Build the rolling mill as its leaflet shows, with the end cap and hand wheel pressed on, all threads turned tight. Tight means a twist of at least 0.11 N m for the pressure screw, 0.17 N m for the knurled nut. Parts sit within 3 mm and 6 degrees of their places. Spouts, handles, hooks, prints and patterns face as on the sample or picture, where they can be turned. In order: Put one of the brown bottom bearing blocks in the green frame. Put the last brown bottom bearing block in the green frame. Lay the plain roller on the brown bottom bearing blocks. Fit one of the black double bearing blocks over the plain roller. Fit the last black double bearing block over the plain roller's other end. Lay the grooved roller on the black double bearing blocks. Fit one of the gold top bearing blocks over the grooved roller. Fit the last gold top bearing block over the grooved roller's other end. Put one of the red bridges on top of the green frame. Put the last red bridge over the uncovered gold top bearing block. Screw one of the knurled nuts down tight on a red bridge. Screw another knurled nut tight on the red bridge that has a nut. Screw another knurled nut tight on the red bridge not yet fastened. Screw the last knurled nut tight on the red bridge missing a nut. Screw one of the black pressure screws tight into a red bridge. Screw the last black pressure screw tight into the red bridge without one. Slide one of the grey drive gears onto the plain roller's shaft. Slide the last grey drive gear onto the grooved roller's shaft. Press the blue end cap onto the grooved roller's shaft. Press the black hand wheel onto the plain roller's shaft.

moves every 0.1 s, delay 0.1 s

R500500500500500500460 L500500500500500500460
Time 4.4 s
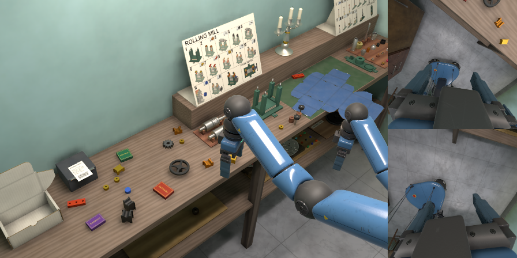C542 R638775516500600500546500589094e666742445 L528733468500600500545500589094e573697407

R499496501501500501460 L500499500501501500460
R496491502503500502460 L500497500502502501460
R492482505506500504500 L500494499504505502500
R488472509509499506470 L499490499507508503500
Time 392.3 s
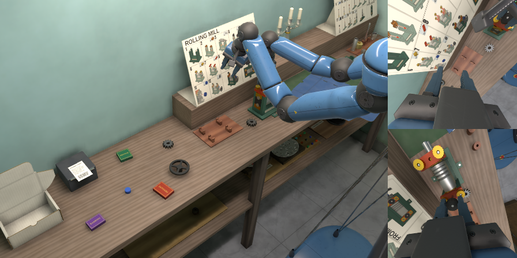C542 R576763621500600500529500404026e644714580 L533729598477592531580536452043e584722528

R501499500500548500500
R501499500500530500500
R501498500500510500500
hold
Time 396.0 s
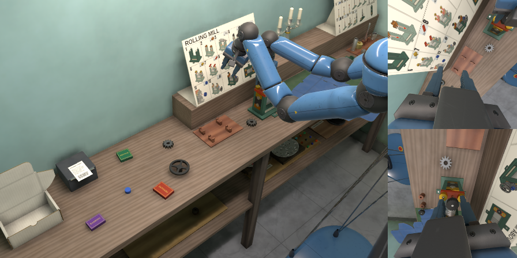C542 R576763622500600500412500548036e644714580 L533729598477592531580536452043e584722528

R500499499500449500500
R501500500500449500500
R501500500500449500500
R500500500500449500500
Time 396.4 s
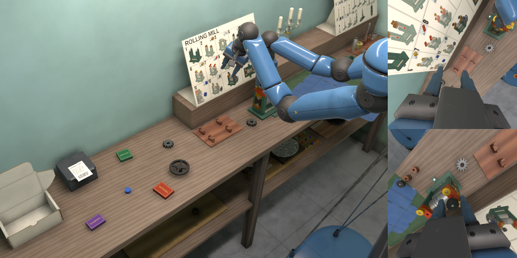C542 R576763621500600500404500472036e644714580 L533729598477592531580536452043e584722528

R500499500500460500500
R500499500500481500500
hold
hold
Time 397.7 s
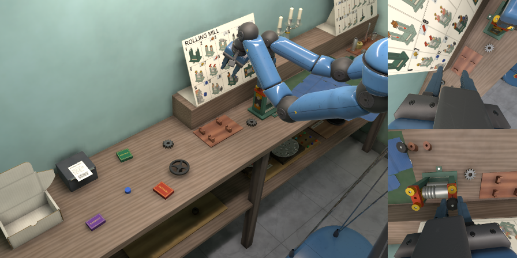C542 R576763622500600500429500430025e644714580 L533729598477592531580536452043e584722528

R501499499500550500500
R501499499500552500500
R501499499500551500500
R500499500500551500500
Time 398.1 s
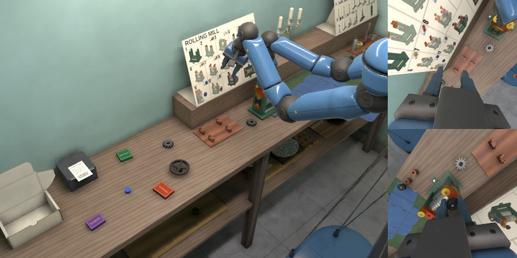C542 R576763622500600500400500498025e644714580 L533729598477592531580536452043e584722528

R500499500500552500500
R500499500500552500500
R500499500500551500500
R500499500500551500500
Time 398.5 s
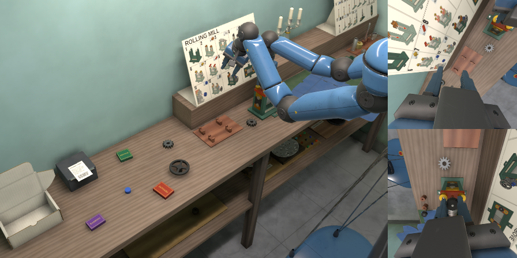C542 R576763622500600500428500570025e644714580 L533729598477592531580536452043e585722528

R500499500501551500500
R500499500501551500500
R500499500500551500500
R500499500500552500500
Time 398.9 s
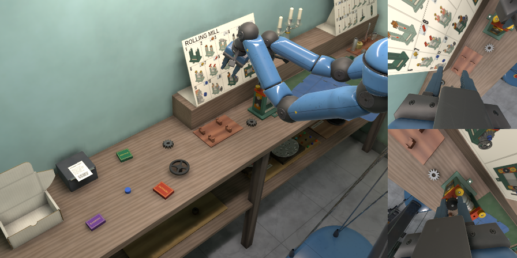C542 R576763621500600500498500600025e644714580 L533729598477592531580536452043e585722528

R500499500501552500500
R500499500501551500500
R500499500500551500500
R500499500500551500500
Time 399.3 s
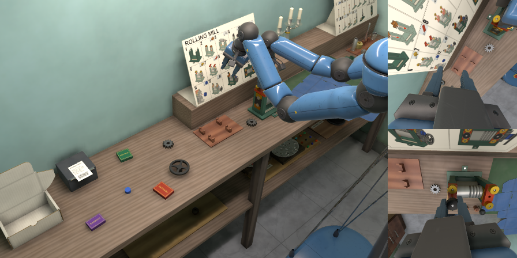C542 R576763621500600500570500571025e644714580 L533729598477592531580536452043e584722528

R500499500501551500500
R500499500501552500500
R500499500500552500500
R500499500500551500500
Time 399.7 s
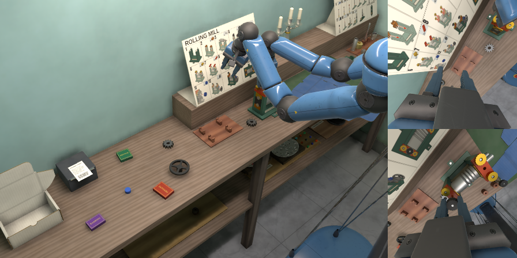C542 R576763621500600500600500500025e644714580 L533729598477592531580536452043e584722528

R501499500501551500500
R501499500500552500500
R501499500500552500500
R501498500500551500500
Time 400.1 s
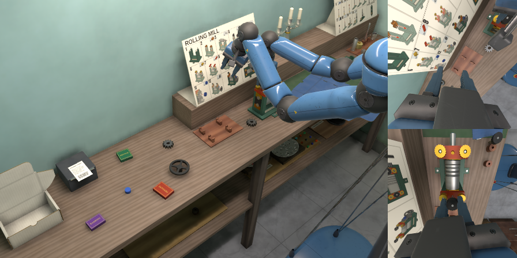C542 R576763621500600500571500429025e644714580 L533729598477592531580536452043e584722528

R501498500500551500500
R501498500500551500500
R501498500500552500500
R501498500500548500500
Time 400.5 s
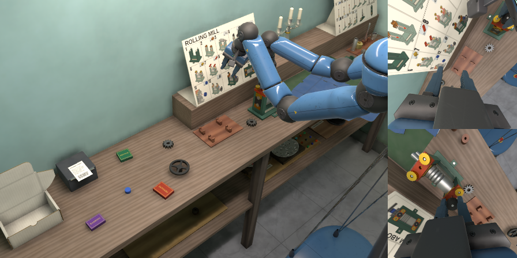C542 R576763621500600500500500400025e644714580 L533729598477592531580536452043e584722528

R501498500500529500500
R501498500500510500500
hold
hold
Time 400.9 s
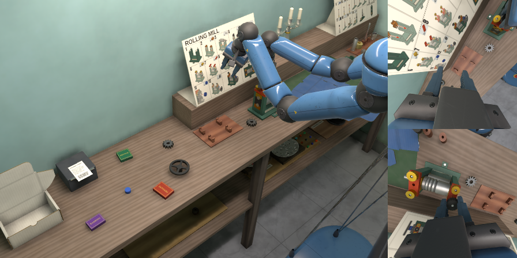C542 R576763622500600500464500407025e644714580 L533729598477592531580536452043e584722528

R501498500500500500512
hold
hold
hold
R500500499500496500500
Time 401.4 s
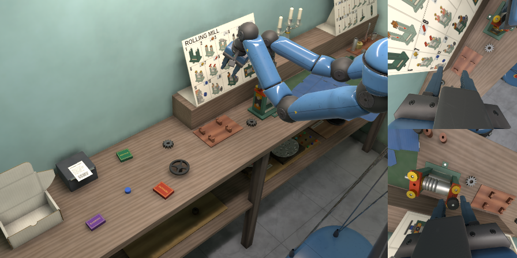C542 R576763622500600500464500407037e644714580 L533729598477592531580536452043e584722528

R500501499500478500500
R500500499500459500500
R500500500500450500500
R500500500500449500500
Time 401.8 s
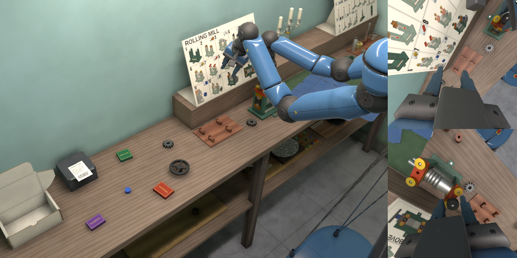C542 R576763622500600500506500400037e644714580 L533729598477592531580536452043e585722528

R501499500500449500500
R501499499500448500500
R500500499500448500500
R500500500500449500500
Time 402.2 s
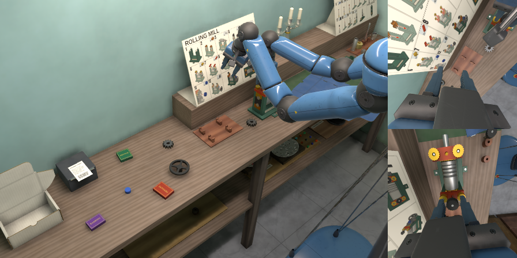C542 R576763621500600500575500434037e644714580 L533729598477592531580536452043e584722528

R500499500500449500500
R500499500500449500500
R500500500500449500500
R501500500500448500500
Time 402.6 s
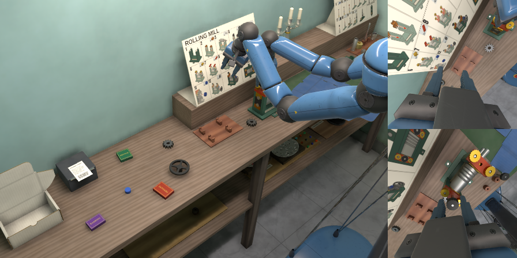C542 R576763622500600500600500507037e644714580 L533729598477592531580536452043e584722528

R501499500500448500500
R500499500500449500500
R500500499500449500500
R500500499500449500500
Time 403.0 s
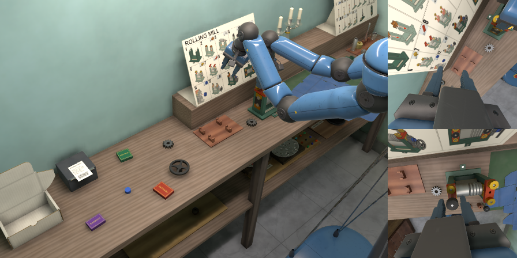C542 R576763622500600500565500576037e644714580 L533729598477592531580536452043e584722528

R500500500500449500500
R500499500500449500500
R500499500500448500500
R500499500501448500500
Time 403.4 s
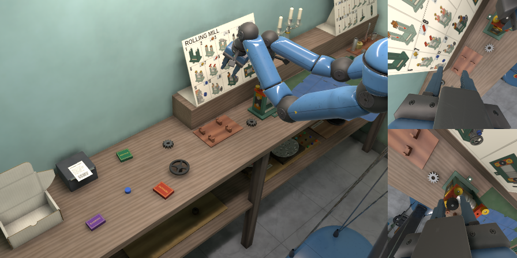C542 R576763622500600500492500600037e644714580 L533729598477592531580536452043e584722528

R501500500501449500500
R501500499500449500500
R500500499500449499500
R500500500500449499500
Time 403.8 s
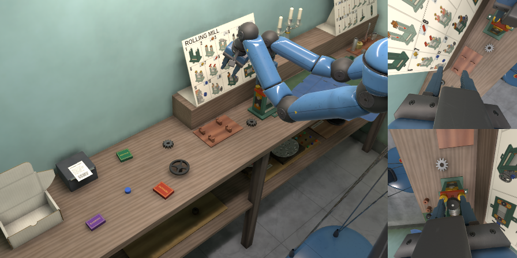C542 R576763621500600500424500565037e644714580 L533729598477592531580536452043e584722528

R500499500500449500500
R500499500500448500500
R500500500500448500500
R500500500500449500500
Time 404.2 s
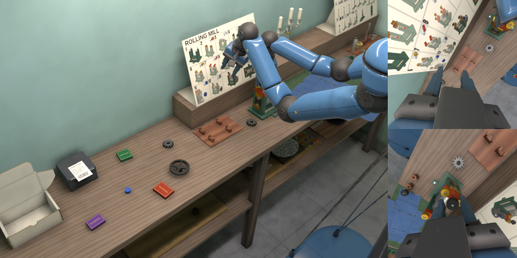C542 R576763622501600501400501491037e644714580 L533729598477592531580536452043e584722528

R501500500500449500500
R501499500500452500500
R500499500500471500500
R500500499500490500500
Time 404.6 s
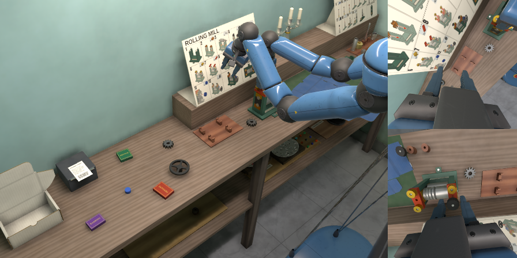C542 R576763622500600501431501428037e644714580 L533729598477592531580536452043e584722528

hold
hold
R500499500500500500463
hold
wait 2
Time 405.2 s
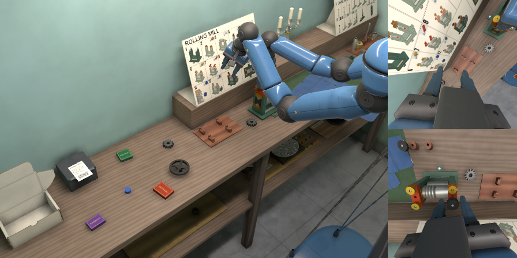C542 R576763621500600501434501425037e644714580 L533729598477592531580536452043e584722528

hold
hold
R500500500500504500500
R500500500500522500500
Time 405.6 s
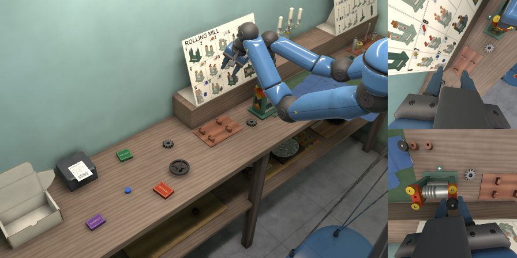C542 R576763621500600501433501425026e644714580 L533729598477592531580536452043e584722528

R500500500500541500500
R500500500500550500500
R500500500500552500500
R500500500500552501500
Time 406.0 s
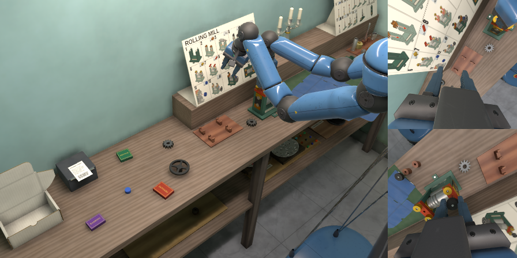C542 R576763621501600500402501478026e643714580 L533729598477592531580536452043e585722528

R500499500500551501500
R500499500500551500500
R500499500500551500500
R500499500501552500500
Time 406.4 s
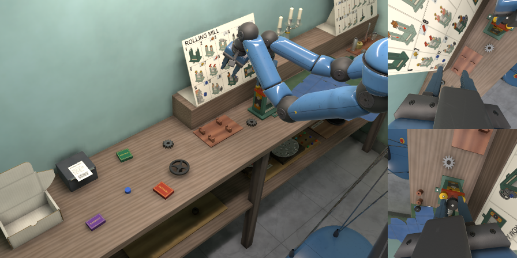C542 R576763621501600500416501554026e643714580 L533729598477592531580536452043e584722528

R500499500501552500500
R500499500500551500500
R501499500501551500500
R501499500501551500500
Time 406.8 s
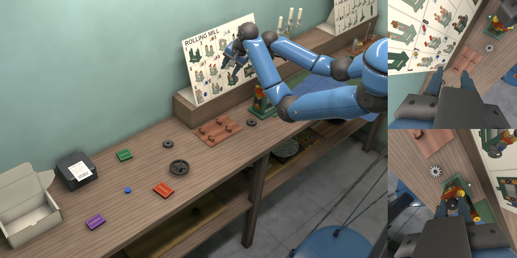C542 R576763621501600500479500598026e643714580 L533729598477592531580536452043e584722528

R500499500501552500500
R500499500501552500500
R500499500501551500500
R501499500501551500500
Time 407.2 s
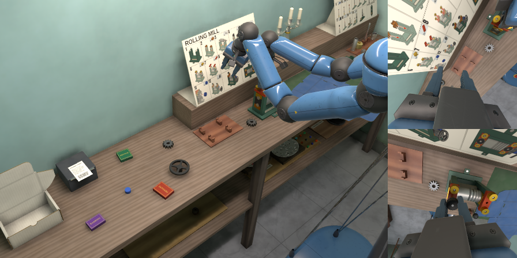C542 R576763621500600500555500584026e644714580 L533729598477592531580536452043e584722528

R501499500501552500500
R501499500501552500500
R500499500501551500500
R500499500501551500500
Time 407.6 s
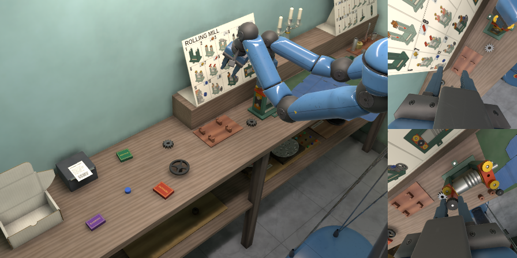C542 R576763621500600500598500520026e644714580 L533729598477592531580536452043e584722528

R500499500501551500500
R500499500500551500500
R501499500500552500500
R501499500500552500500
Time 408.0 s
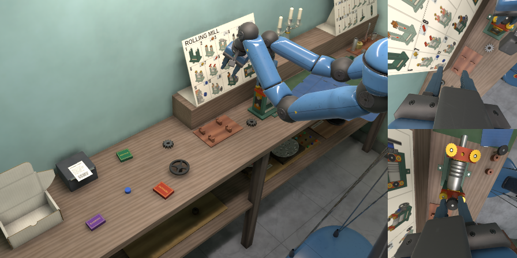C542 R576763621500600500583500445026e644714580 L533729598477592531580536452043e584722528

R500499500500551500500
R500499500500551500500
R500499500500551500500
R500499500500552500500
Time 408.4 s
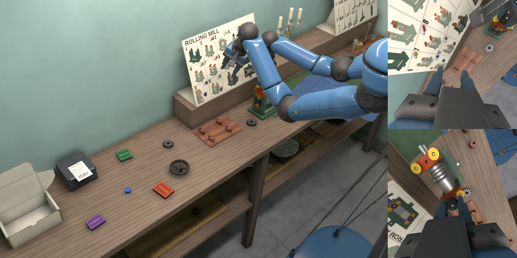C542 R576763621500600500519500402026e644714580 L533729598477592531580536452043e584722528

R500499500500548500500
R500499500500529500500
R501499500500510500500
hold
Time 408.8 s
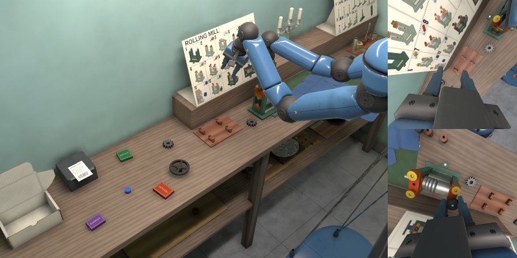C542 R576763621500600500465500406026e644714580 L533729598477592531580536452043e584722528

hold
R500499500500500500510
hold
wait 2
R501499500500496500500
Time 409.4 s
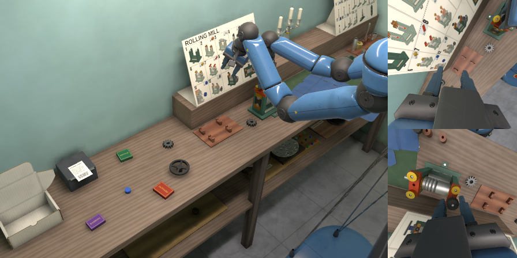C542 R576763622500600500464500407036e644714580 L533729598477592531580536452043e584722528

R501500499500478500500
R500500499500459500500
R500500499500450500500
R500499500500449500500
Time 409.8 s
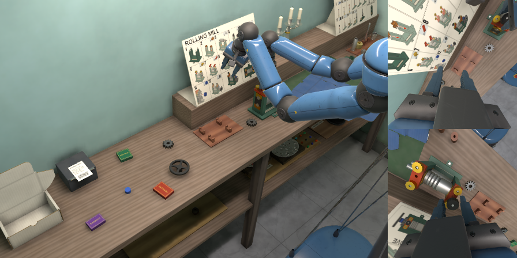C542 R576763622500600500496500400036e644714580 L533729598477592531580536452043e584722528

R500500500500449499500
R500500500500449500500
R500499500500448500500
R501499500500448500500
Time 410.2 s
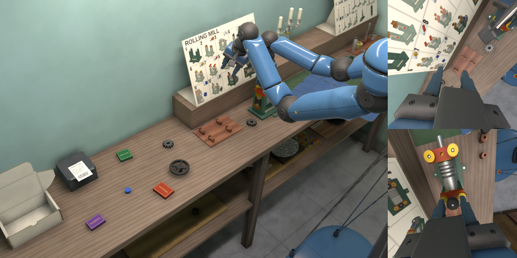C542 R576763622500600500568500427036e644714580 L533729598477592531580536452043e584722528

R501499499500449500500
R501500499500449500500
R500500500500449500500
R500500500500449500500
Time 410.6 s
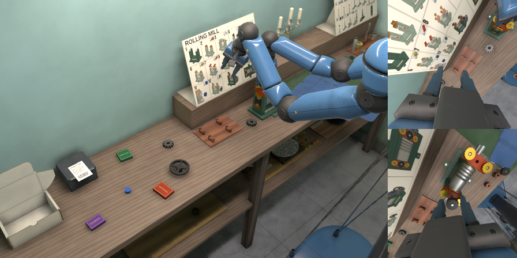C542 R576763621500600500600500497036e644715580 L533729598477592531580536452043e584722528

R500500500500448499500
R500500500500448499500
R500499500500449500500
R500499500500449500500
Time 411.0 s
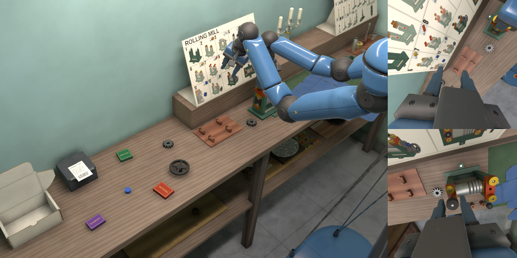C542 R576763622501600500572499569036e644714580 L533729598477592531580536452043e584722528

R501499499500449500500
R500499499500449500500
R500500500500448500500
R500500500500448500500
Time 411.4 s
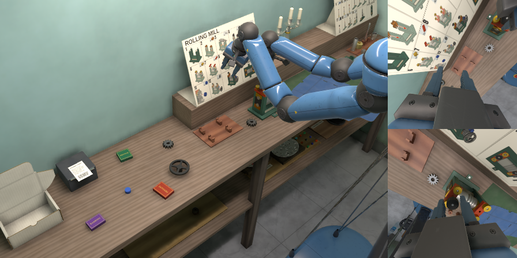C542 R576763621500600500502500600036e644714580 L533729598477592531580536452043e584722528

R501500500500449500500
R500500500500449499500
R500499500500449499500
R500499500500449500500
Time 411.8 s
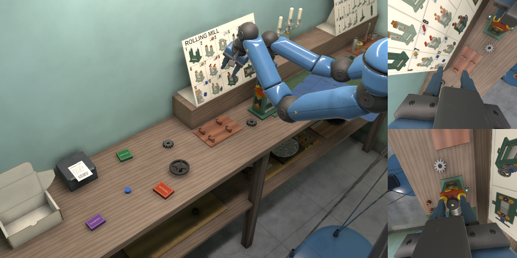C542 R576763622500600500430500572036e644714580 L533729598477592531580536452043e584722528

R501500499500448500500
R501500499500449500500
R500499500500449500500
R500499500500449500500
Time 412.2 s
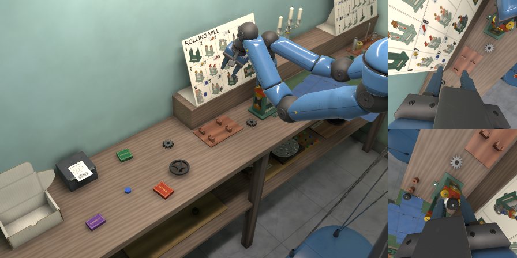C542 R576763621500600500400500501036e644714580 L533729598477592531580536452043e584722528

R500500500500449500500
R500500500500452500500
R500499500500470500500
hold
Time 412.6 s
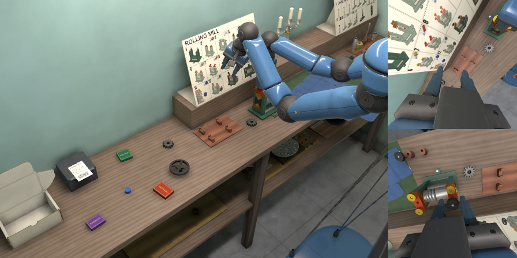C542 R576763622500600501427501431036e644714580 L533729598477592531580536452043e584722528

hold
hold
R500500500500500500495
hold
R500500500500500500495
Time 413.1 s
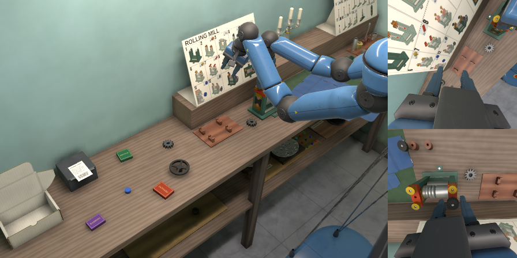C542 R576763622500600501434501425036e644714580 L533729598477592531580536452043e584722528

hold
R501499499500500500495
hold
R500500500500500500495
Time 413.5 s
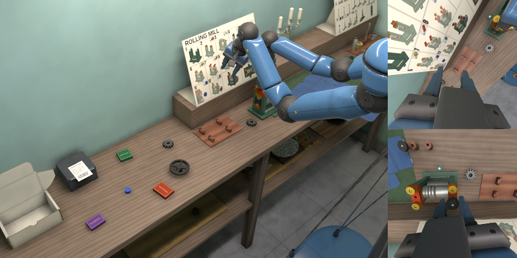C542 R576763621500600501434501425031e644714580 L533729598477592531580536452043e584722528

R500500500
hold
R500500500500500500495
hold
R501499500500500500495
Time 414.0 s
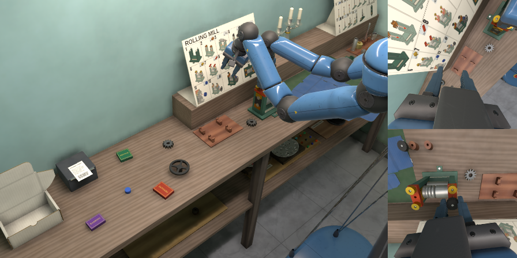C542 R576763622500600500434501425026e644714580 L533729598477592531580536452043e584722528

hold
hold
hold
hold
R500500500500512500495
